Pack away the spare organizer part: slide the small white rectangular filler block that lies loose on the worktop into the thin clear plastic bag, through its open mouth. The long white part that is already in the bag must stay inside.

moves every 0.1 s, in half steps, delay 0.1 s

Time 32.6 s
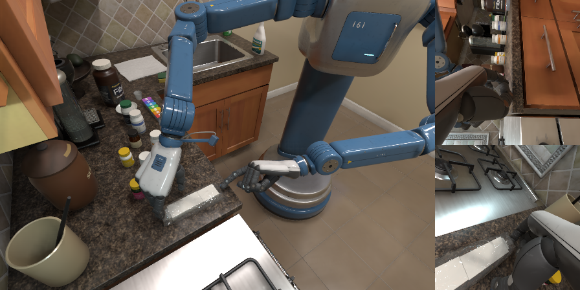C545 R466648344503600506454506411055t521514677i521619678m509562606r486557594l470556585e479560478 L526656348447563442584525451000t547389634i541344672m508443591r486447583l469447577e691607387

hold
L504496506
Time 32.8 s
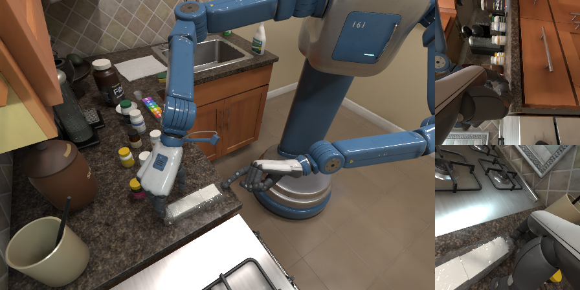C545 R467648345503600506454506411055t521514677i521619678m509562606r486557594l470556585e479560479 L528656349447563442584526451000t547389634i541344672m508443591r486447583l469447577e692608388

hold
hold
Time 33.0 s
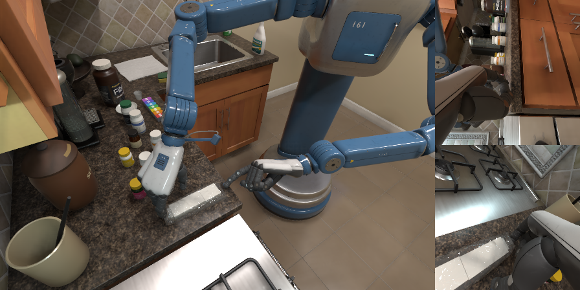C545 R467648345503600506454506411055t521514677i521619678m509562606r486557594l470556585e479560479 L528656350447563442584526451000t547389634i541344672m508443591r486447583l469447577e692608388

hold
hold
